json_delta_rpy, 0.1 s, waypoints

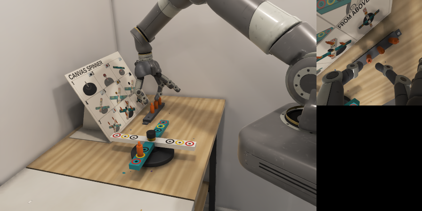R 743 -19 89, -2 -5 -100, -15 -99 5, 32, tips 0 -29 176, 30 125 157, 0 27 178, -30 124 157. Base. Camera -157 606 508, 74 -55 -39, -61 -79 -6

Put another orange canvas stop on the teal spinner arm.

{"arm": {"position": {"x": 1.0, "y": -0.6, "z": -4.4}, "rotation": {"roll": -0.1, "pitch": -0.6, "yaw": 1.0}, "thumb": {"thumb_x": 0.0, "thumb_y": -0.1, "thumb_z": -0.1}, "index": {"index_x": 0.0, "index_y": -0.2, "index_z": 0.4}, "middle": {"middle_x": 0.0, "middle_y": 0.1, "middle_z": -0.1}, "ring": {"ring_x": 0.0, "ring_y": -0.1, "ring_z": 0.1}}}
